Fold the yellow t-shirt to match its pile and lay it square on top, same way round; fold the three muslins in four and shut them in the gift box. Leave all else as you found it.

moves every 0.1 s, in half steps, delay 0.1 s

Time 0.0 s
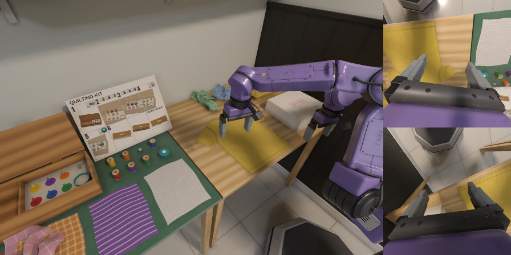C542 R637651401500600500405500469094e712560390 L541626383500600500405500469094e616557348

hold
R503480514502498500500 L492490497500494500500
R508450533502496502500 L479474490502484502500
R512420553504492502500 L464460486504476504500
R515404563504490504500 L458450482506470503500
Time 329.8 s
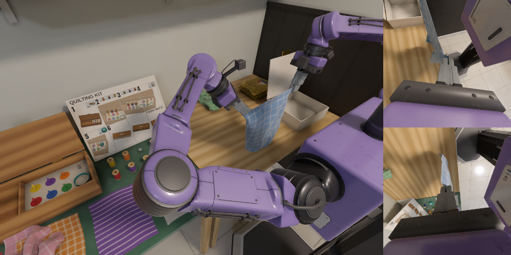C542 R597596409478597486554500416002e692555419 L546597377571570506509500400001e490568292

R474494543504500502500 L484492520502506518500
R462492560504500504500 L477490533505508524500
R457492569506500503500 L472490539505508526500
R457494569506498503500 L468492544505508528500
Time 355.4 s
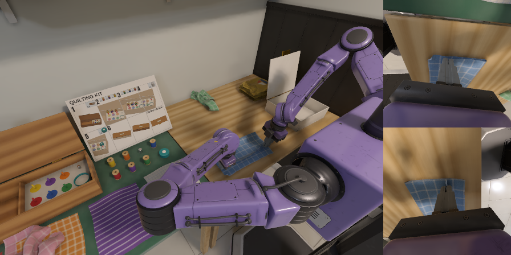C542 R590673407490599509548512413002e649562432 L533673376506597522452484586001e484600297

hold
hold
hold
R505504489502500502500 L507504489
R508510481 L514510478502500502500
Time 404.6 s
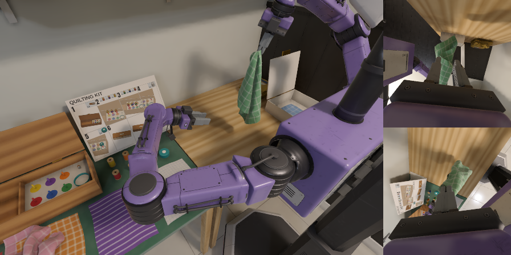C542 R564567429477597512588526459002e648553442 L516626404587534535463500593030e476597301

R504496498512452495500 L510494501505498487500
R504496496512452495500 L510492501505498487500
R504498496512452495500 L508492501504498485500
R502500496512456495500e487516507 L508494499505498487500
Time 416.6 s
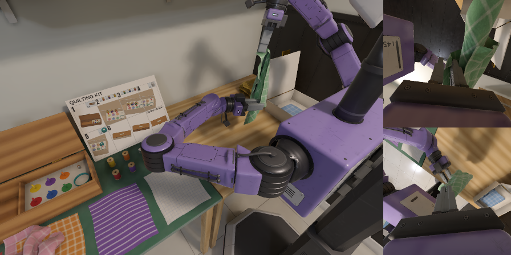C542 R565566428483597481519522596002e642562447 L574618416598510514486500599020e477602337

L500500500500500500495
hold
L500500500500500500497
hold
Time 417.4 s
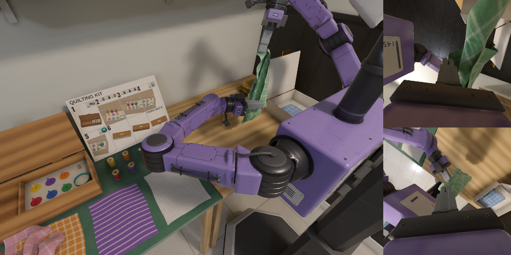C542 R565566428483597481519522596002e642562447 L574618417598510514486500599001e477602337

hold
hold
hold
hold
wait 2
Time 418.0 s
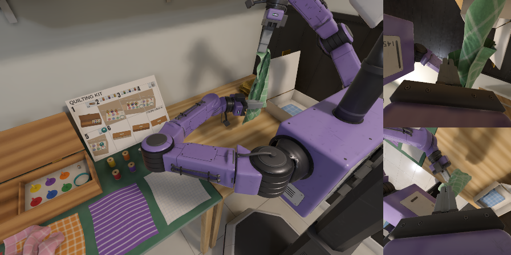C542 R565566428483597481519522596002e642562447 L574618417598510514486500599002e477602337

hold
R504504500498514498500 L485500494499498506500
R510508501498528496500 L469500489497494512500
R514512501497542494500 L454500485496492519500
R516514500497546494500 L450498483496492521500
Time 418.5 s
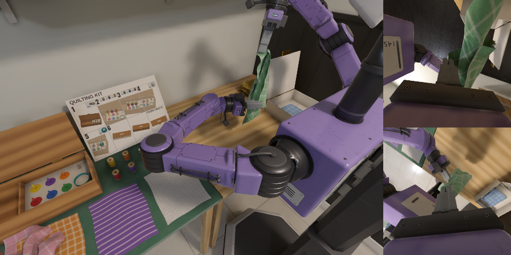C542 R565567428482597482527523594002e644562447 L571618416598514516484500599002e476599334

R516514500495548492500 L452496485496492523500
R514516501495548492500 L452496485496492523500e493470456
R514516501495548492500 L454496487496490523500e496476458
R516516500497548492500 L456496485494490521500e498476460
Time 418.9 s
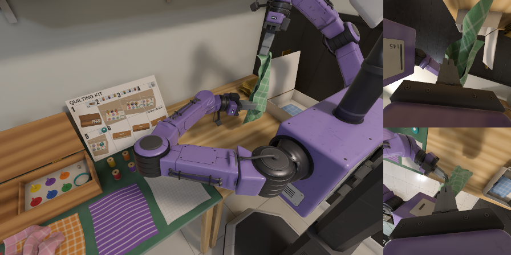C542 R568569428482597484548523585002e648561447 L565617414595524519480500598002e475595328

R516516500497548492500 L460494484494490521500
R518516500497548492500 L462492484494490521500
R518518500495548492500 L464492484494492523500
R518518500495548492500 L466492484492492523500
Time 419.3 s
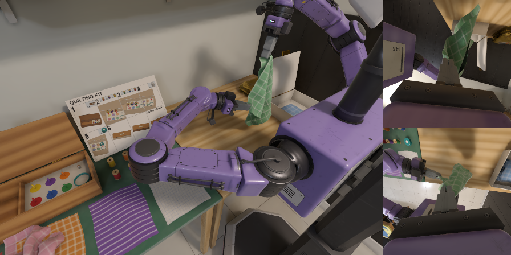C542 R570572428482597487569522569002e652560446 L558616411591535524475500597002e474591322

R518518500495546492500 L466490482492492523500
R518518500495546492500e526496497 L470488479491490525500
R520520500495544494500 L469488477491490525500
R520522498495546494500 L471486477491490525500
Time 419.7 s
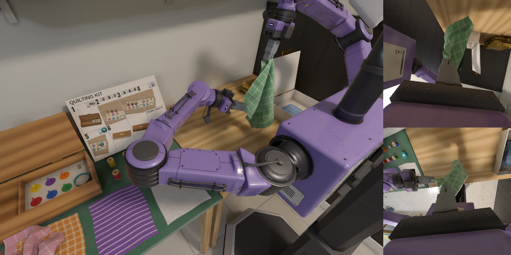C542 R573575428483598489585520548002e657558445 L552615408584547526470501595002e475587316

R522522498495544494500 L473486475491490525500
R522522498495546494500 L475484474492490523500
R522522498495544494500 L477484474493490525500
R520524498495546494500 L477482474490490523500
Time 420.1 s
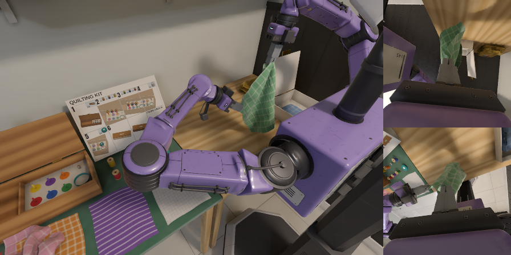C542 R576578428483598491595519525002e661558444 L548613405576559528465501594002e475583311

R520524498495544492500 L479482476491492525500
R520524498495546492500 L480482478490492523500
R520522496495544492500e521500494 L482482480491492525500
R520522496497546494500 L482482480489492525500
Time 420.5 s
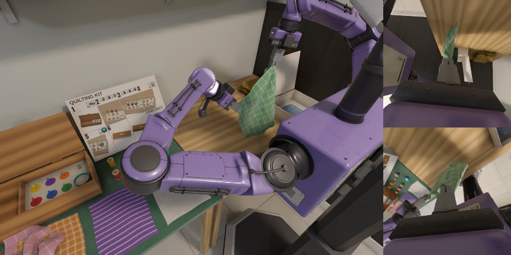C542 R579582428484598492599516501002e666557443 L545610401566570528460500592002e477579308

R518522496497546494500 L484480482487492526500
R518522496497546494500 L484480482487492526500
R517522494495546494500 L486478481487492526500
R515522494497546494500 L486478481487492526500
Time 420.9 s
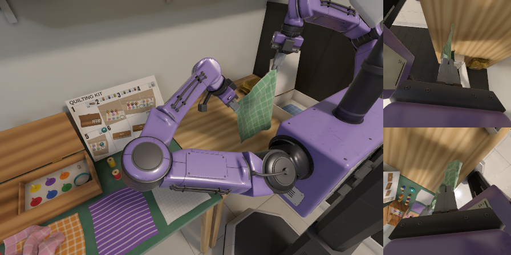C542 R582585427486599494596512476002e669557442 L542607398554580526456501590002e478575307

R515522494497546494500 L486478481487492526500
R515522494497546494500 L486478481486492524500e511468513
R515522494497546494500 L486476483486492524500e512468515
R515520492497546494500 L486476483486492524500
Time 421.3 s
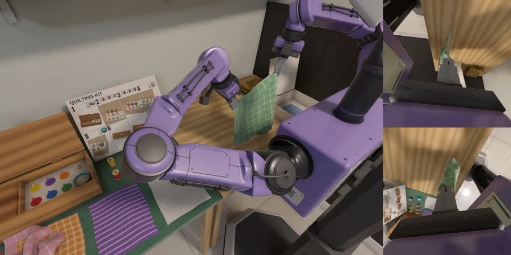C542 R584589426488599496587509452002e672555440 L540604395542588522452501588002e480570308

R513520493497546494500e511496493 L488474485485492526500
R513520491497548494500 L490474485485492526500
R513522491497546494500 L492472485485492526500
R513520493498544496500 L493474487486494524500
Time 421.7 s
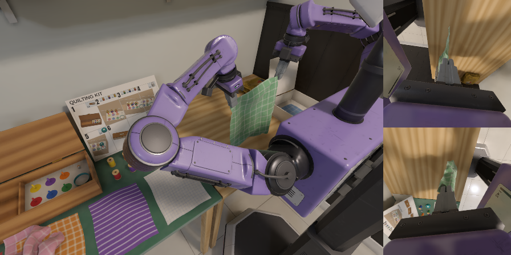C542 R587592425490599498573506432002e674554438 L538600392529594517448501586002e482564311

R510514495498532496500 L495480490490496517500
L497488494495498511500
R502502498
hold
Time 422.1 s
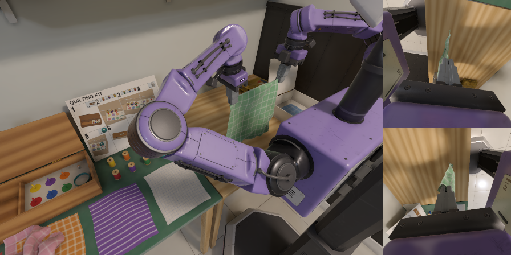C542 R588595424492600498558504419002e675553437 L537596390518598511446500584002e485558313

hold
hold
R500500500
hold
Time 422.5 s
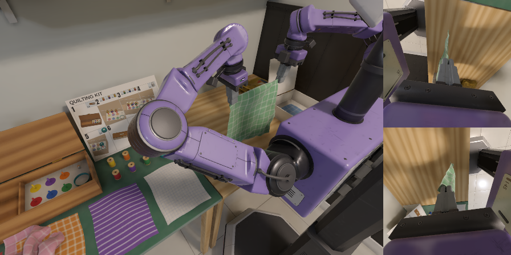C542 R588595424492600498558503418002e675553437 L537596390517598511446500584002e485557313

hold
hold
hold
hold
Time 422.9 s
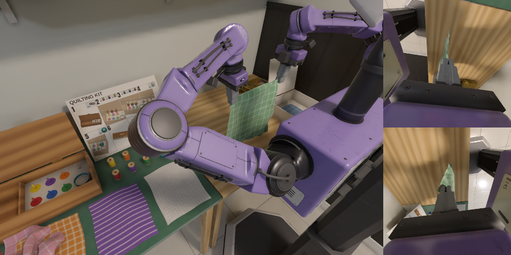C542 R588595424492600498558503418002e675553437 L537596390517598511446500584002e485557313

hold
hold
hold
hold
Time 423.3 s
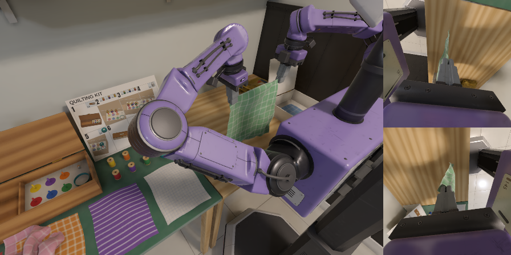C542 R588595424492600498558503418002e675553437 L537596390517598511446500584002e485557313

hold
R502502500503502494500 L498518498498500500500
R502506500507502487500 L494534497494500501500
R502512500508504479500 L491548495492500501500
R500516500510502477500 L489550495492500501500
R500518500509502475500 L490546499492500501500
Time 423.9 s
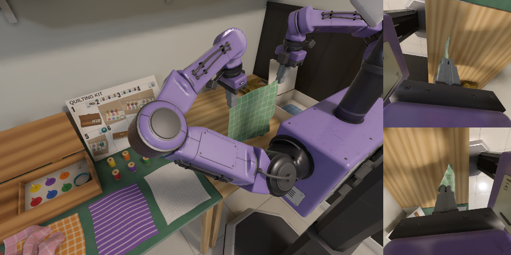C542 R589596424497600501557502418002e672551436 L536600390517598509446502584002e485558313

R502520502512502477500 L488544505492500499500
R502524500512502477500 L486540516492498499500
R502526502512502477500 L480538524494498497500
R500528502511502475500e449480493 L477536531494500497500
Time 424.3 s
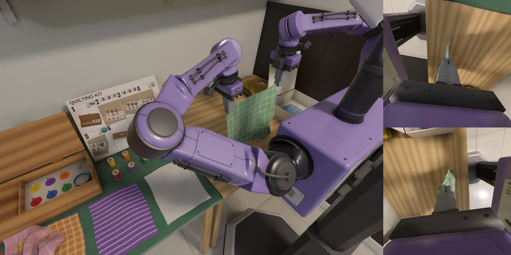C542 R588599424510599506556499417002e666546434 L535607390518598505446506584002e484560315

R498530502509502475500 L475536533494500497500
R495534507506502479500 L474534535494500497500e492516535
R490538515500502484500 L476536537494500497500
R485542528497500490500 L474534539
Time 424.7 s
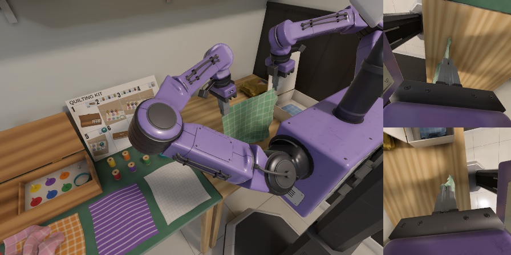C542 R588603424523597511555496416002e658544433 L531613395520598501446510584002e483562320

R480546536493500493500 L474534539496500498500
R476548543493500495500 L472534539496500498500
R475546545493500495500 L472536539496498498500
R473544547493500495500e467536530 L472538539496498498500
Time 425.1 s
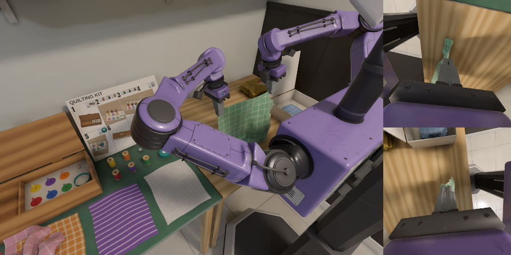C542 R585610429528596508554492416002e652546436 L528618401522598499447513583002e482564325

R471544547493500495500 L472538539496498498500
R471546549494500497500 L472538539496500498500
R469546550494500497500 L472538541496500498500
R469548552 L472540539496500498500
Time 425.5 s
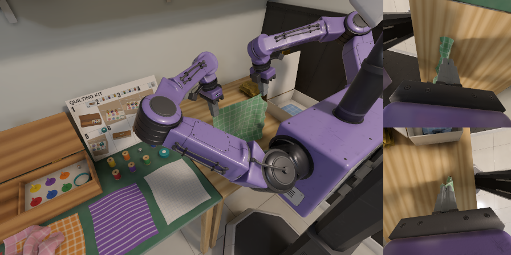C542 R580617436530595504554487417002e646551440 L524624407523597496446516583002e482566331

R469548552496500496500 L474540539496500498500
R469550550496500496500 L474542537
R469552550496500496500 L474540537498500496500
R471552547496500498500e464544520 L474542537498500496500
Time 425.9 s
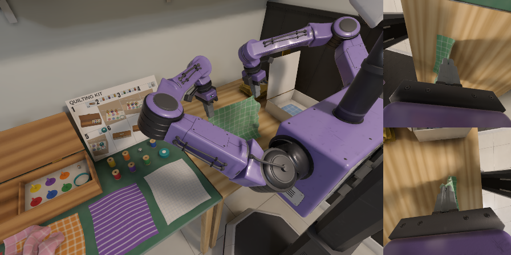C542 R575624443532595502553483417002e640557443 L520630413524597494447519583002e483568337

R471552547496498498500e464548520 L474542537496500496500
R473552547496498496500 L476542537
R471554547496500496500 L476542537496500498500e506526540
R471554547496500496500 L476540537496500498500e506530538
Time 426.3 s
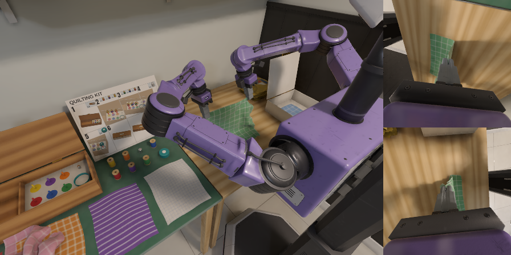C542 R571632451534594499553480418002e634563446 L516637419526596492447522582002e483572343

R471554547496500498500 L476540537
R471554547496500498500 L474542537496500498500
R471554547496500498500 L476544537
R471556547496500498500 L476544537498498498500
